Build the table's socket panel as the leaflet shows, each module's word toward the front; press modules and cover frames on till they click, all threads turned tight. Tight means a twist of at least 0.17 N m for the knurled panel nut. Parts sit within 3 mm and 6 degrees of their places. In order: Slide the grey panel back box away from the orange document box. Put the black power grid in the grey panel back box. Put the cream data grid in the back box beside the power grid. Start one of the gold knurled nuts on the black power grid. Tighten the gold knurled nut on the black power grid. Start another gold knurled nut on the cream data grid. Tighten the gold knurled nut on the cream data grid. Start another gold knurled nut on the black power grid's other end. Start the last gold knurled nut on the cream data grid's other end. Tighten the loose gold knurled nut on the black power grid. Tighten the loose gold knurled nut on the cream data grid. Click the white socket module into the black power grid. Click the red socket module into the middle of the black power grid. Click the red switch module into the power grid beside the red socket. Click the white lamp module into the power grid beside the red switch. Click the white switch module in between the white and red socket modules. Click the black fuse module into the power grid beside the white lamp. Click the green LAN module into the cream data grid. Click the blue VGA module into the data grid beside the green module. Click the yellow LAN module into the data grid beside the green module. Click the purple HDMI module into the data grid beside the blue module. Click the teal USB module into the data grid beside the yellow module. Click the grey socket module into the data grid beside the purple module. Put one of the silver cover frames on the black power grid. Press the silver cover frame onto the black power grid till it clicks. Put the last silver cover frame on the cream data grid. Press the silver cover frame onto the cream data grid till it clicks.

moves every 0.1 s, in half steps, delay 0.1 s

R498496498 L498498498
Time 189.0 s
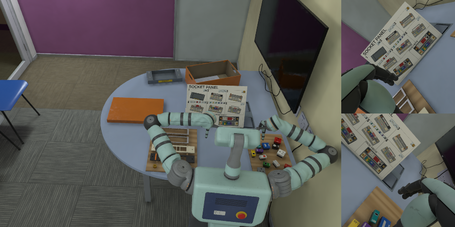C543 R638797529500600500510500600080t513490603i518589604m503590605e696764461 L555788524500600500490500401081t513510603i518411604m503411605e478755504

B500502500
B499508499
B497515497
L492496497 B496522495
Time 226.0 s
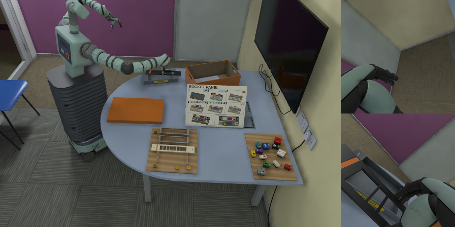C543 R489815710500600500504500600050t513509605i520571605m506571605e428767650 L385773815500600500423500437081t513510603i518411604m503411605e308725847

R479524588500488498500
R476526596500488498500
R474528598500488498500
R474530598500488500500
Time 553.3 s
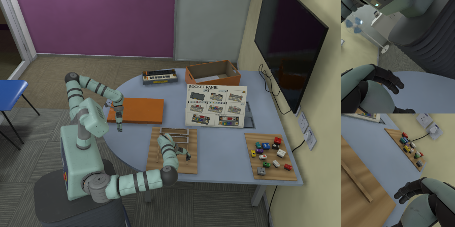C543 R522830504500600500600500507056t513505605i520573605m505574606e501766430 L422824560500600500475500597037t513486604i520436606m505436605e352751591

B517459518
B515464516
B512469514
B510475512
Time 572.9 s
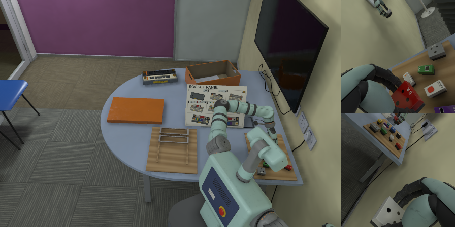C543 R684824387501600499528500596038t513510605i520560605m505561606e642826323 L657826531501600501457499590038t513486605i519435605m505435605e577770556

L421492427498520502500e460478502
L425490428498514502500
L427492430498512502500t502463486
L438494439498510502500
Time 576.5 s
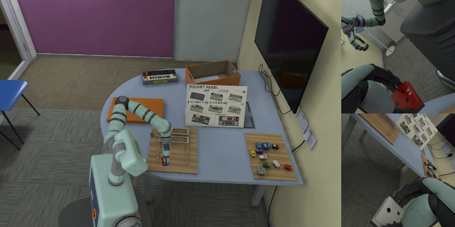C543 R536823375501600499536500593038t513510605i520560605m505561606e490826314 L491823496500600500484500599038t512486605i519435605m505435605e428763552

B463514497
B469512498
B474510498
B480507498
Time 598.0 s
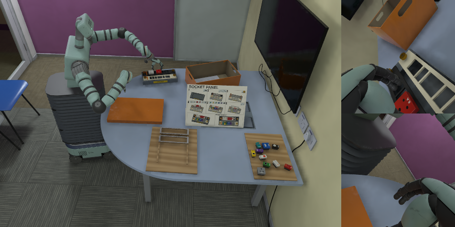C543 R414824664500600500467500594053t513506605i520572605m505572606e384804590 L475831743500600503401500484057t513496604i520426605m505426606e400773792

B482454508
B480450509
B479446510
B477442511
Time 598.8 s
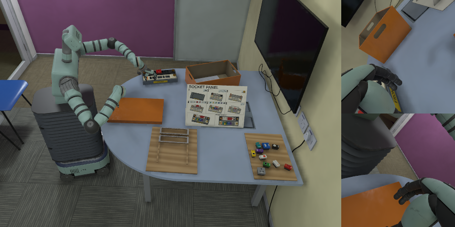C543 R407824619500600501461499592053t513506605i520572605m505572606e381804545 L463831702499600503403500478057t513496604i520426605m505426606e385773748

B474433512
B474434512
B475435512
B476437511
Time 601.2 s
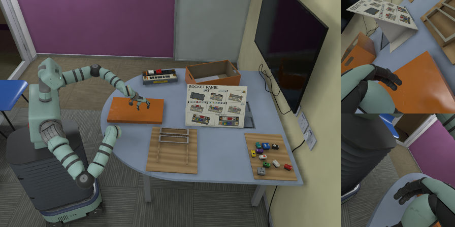C543 R410824528500600500450500587053t513506605i520572605m505572606e393804449 L456831617499600503406500466057t513496604i520426605m505426606e372773651

B512448507
B513444508
B513440509
B514437509
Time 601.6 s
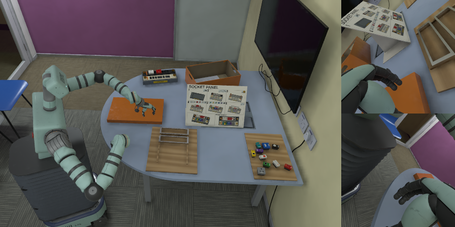C543 R424824511500600500448500586053t513506605i520572605m505572606e408804432 L467831600499600503407500464057t513496604i520426605m505426606e382773633

B514434509
B515432509
B516431510
B516431510
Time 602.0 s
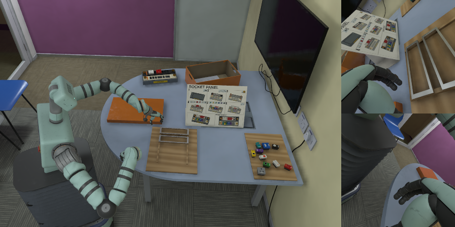C543 R444824486500600500445500584053t513506605i520572605m505572606e433804405 L484831577499600503408500461057t513496604i520426605m505426606e399773605

B515430510
B515430510
B515431510
B515433509
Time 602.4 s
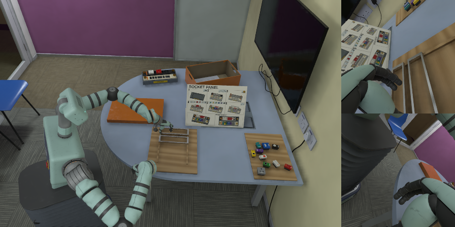C543 R460824466500600500443500582053t513506605i520572605m505572606e449804388 L498831558499600503409500458057t513496604i520426605m505426606e411773587

B514435509
B514438509
B513441508
B512445508
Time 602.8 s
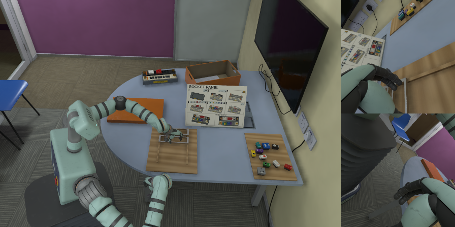C543 R478824446500600500441500581053t513506605i520572605m505572606e469804367 L513831539498600503410500456057t513496604i520426605m505426606e425773565

B511450507
B510454506
B509459506
B508465505
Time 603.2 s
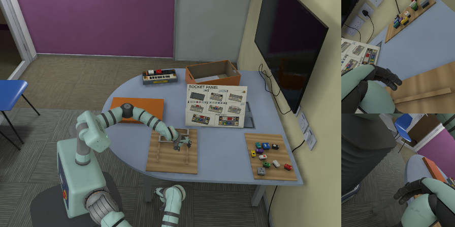C543 R494824430500600500439500579053t513506605i520572605m505572606e489804348 L527831524498600503411500454057t513496604i520426605m505426606e440773545

B507471504
B505477504
B503483503
B502489501
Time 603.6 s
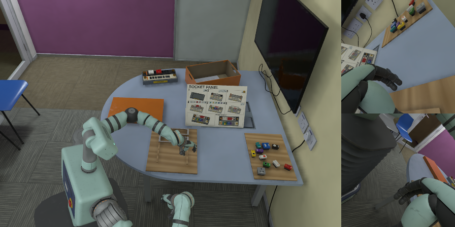C543 R501824423500600500438500579053t513506605i520572605m505572606e496804342 L532831518498600503412500453057t513496604i520426605m505426606e445773539

hold
B503498501
B508495502
B514491503
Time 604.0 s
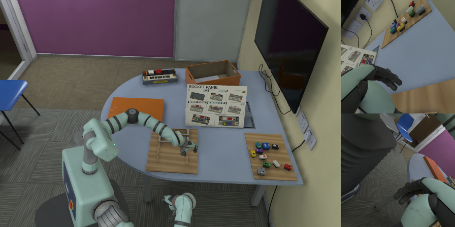C543 R502823423500600500438500578053t513506605i520572605m505572606e500804341 L534831517499600503412500452057t513496604i520426605m505426606e448773537

B520487504
B526483505
B531479506
B536476507
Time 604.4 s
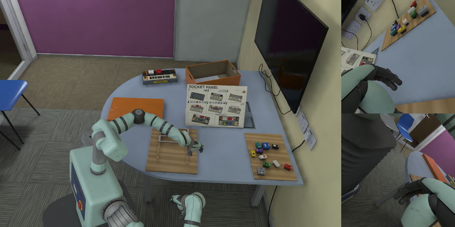C543 R514824423500600500437500578053t513506605i520572605m505572606e509804341 L544831517498600503413500451057t513496604i520426605m505426606e456773536

B540473508
B544470508
B548468509
B552466510
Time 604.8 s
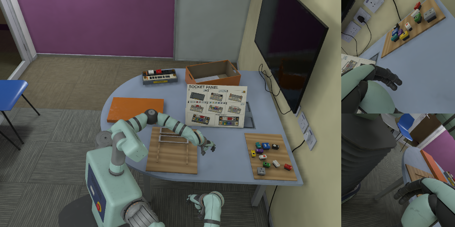C543 R536824424500600500435500576053t513506605i520572605m505572606e532804342 L564831519498600503414500449057t513496604i520426605m505426606e474773536

B554464510
B556462511
B558461511
B559461511
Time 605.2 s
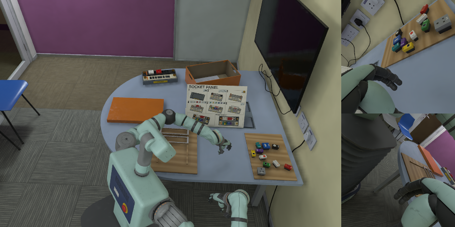C543 R565824426500600500433500574053t513506605i520572605m505572606e563804344 L590831522498600503416500446057t513496604i520426605m505426606e499773536

B560460512
B559461512
B559461511
B557462511
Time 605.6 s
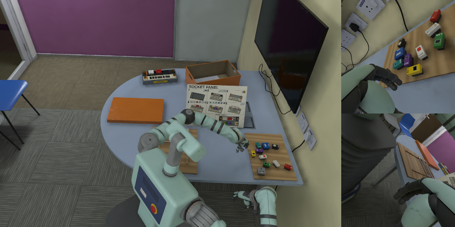C543 R597824429500600500430500571053t513506605i520572605m505572606e597804347 L618831526498600503418500443057t513496604i520426605m505426606e526773537

B555463511
B553465510
B550467509
B546469509
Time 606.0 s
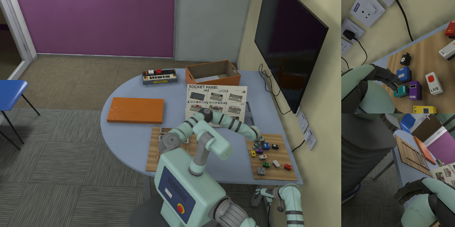C543 R628824434500600500428500569053t513506605i520572605m505572606e636804352 L646831532498600503420500441057t513496604i520426605m505426606e557773540

B541472508
B537475507
B533478506
B528482506
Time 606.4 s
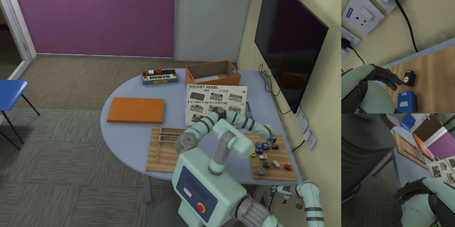C543 R648824437500600500426500567053t513506605i520572605m505572606e658803356 L664831536498600503421500439057t513496604i520426605m505426606e575773542

B522485505
B516489503
B510493502
B505497501
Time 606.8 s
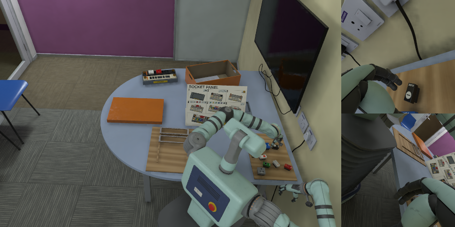C543 R657824439500600500425500566053t513506605i520572605m505572606e668803358 L672831538498600503422500438057t513496604i520426605m505426606e582773543

hold
hold
hold
hold
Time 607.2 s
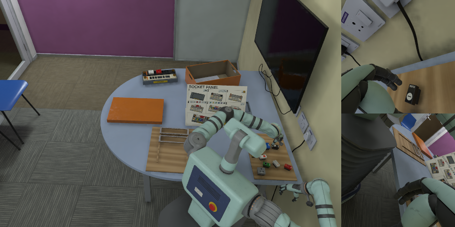C543 R657824439500600500425500566053t513506605i520572605m505572606e668804358 L672831538498600503422500438057t513496604i520426605m505426606e583773543

hold
B499494501
B498483503
B497476504
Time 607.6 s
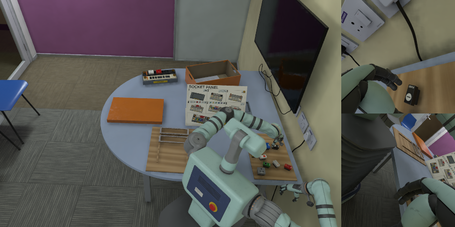C543 R658823438500600499425500566053t513506605i520572605m505572606e670804356 L673831537498600502422500437057t513496604i520426605m505426606e584773540

B497480503
hold
hold
hold
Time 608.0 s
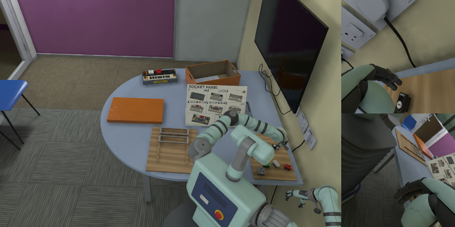C543 R662824432499600501425499566053t513506605i520572605m505572606e673804352 L676831530498600503422500437057t513496604i520426605m505426606e586773535

hold
hold
hold
hold
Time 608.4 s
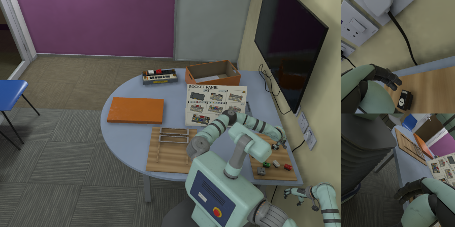C543 R662824433500600500425500566053t513506605i520572605m505572606e673804352 L675831532498600503422500437057t513496604i520426605m505426606e586773536

hold
hold
L501498492500514500500
L506498479500530500500
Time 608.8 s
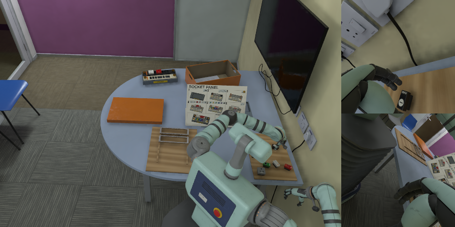C543 R661824433500600500425500566053t513506605i520572605m505572606e673804352 L675831532498600503421500438057t513496604i520426605m505426606e586773536

L512498465498546500500
L515500455496560500500
L517502452496570500500
L520502448498574500500
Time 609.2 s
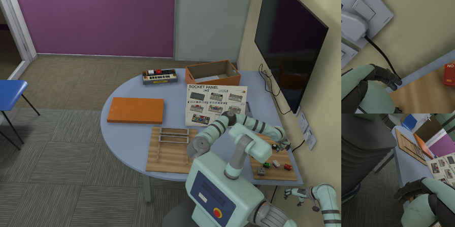C543 R662824433500600500425500566053t513506605i520572605m505572606e673804352 L679832522498600502402498479057t513496604i520426605m505426606e586777536

L520502446498576500500
L520506446496576498500
L519510450496572498500
L517516455498564498500
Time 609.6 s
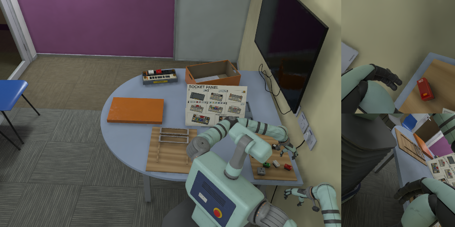C543 R662824433500600500425500566053t513506605i520572605m505572606e673804352 L684834512499600501404499529057t513496604i520426605m505426606e589782532

L509522467498546498500
L504522480498526498500
L499514492500512500500
hold
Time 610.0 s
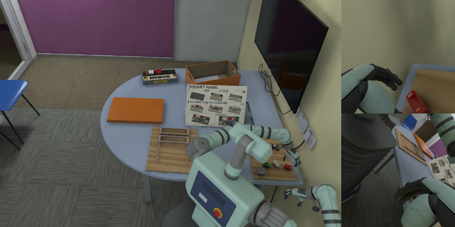C543 R662824433500600500425500566053t513506605i520572605m505572606e673804352 L686839505500600500417500556057t513496604i520426605m505426606e595789524

hold
hold
L498508500
L498520500
L498524500500502498500
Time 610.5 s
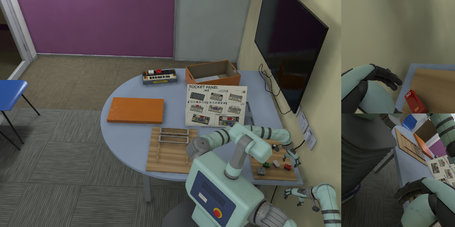C543 R662824433500600500425500566053t513506605i520572605m505572606e673804352 L686840505499600500418500557057t513496604i520426605m505426606e596790523

L498522500t500497500i500502500m500503500
L496520498t500495500i500504500m500505500
L496516500t500495500i500504500m500505500
L496508500t500495500i500504500m500505500
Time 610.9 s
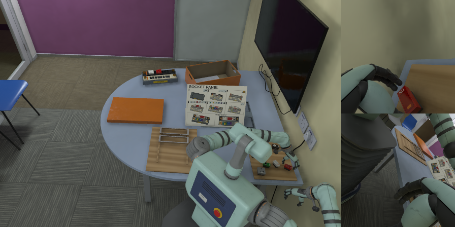C543 R662824433500600500425500566053t513506605i520572605m505572606e673804352 L687846505500600500418500557052t513493604i520428605m505429606e596793521

Lt499495500i500505500m500505500
Lt499495500i500505500m500505500
Lt500496500i500505500m500506500
Lt500501500i500505500m500500499
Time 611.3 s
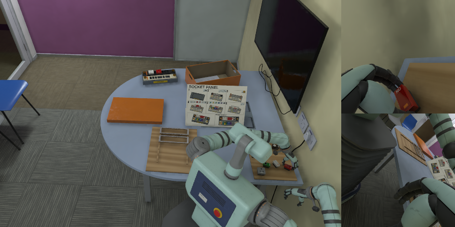C543 R662824433500600500425500566053t513506605i520572605m505572606e673804352 L687847505500600500418500557042t513488604i520433606m505434606e596794521

Lt501493499i500503499m500504498
L496492500t502477495i499509498m500510496
L496472500t503464489i498515496m499516495
L496448500t503463487i498517496m499517494
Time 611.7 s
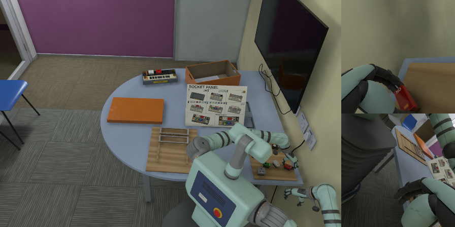C543 R662824433500600500425500566053t513506605i520572605m505572606e673804352 L687847505500600500418500557039t513488604i520436605m505436605e596794521

L496424500t503463487i499519495m499519494e503458512
L494408499
L492398503
L483402508496500500500m500519494
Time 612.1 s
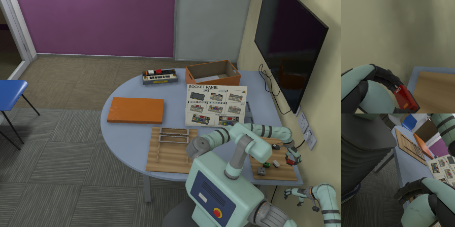C543 R662824433500600500425500566053t513506605i520572605m505572606e673804352 L687832505500600500418500557038t513486604i520436605m505436605e596786524

L462418520490502499500
R498498504500502500500 L440438536486506499500
R494498516500510500500 L420464552480508498500
R493500531500522500500 L405488559476508498500e417520562
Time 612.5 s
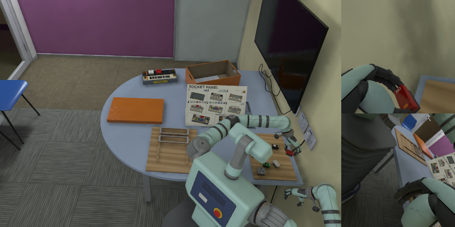C543 R662824433499600500425500566053t513506605i520572605m505572606e673804352 L679815509501600495419504558038t513486604i521436605m505436605e589779533

R490502553500536500500 L399498560478508496500
R491504569500550498500 L398500556482508496500
R489506585500562498500e514524562 L396500552486508497500
R486506597500570498500i500501500e514528578 L397500548490508497500
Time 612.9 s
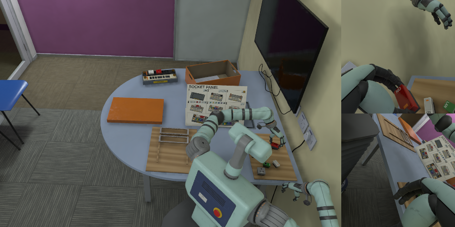C543 R660825444500600499445500583053t513506605i520572605m505572606e675806359 L659813521504598480423516561038t512486604i521436605m506436605e568784546

R485506603502574498500e513524592 L395500543494510495500
R485506605502576498500e509518604 L393500539498510496500
R485508605502576498500e502516617 L390500535502510496500
R485508605502576498500t500499500m500501500e493510626 L390498529504510496500
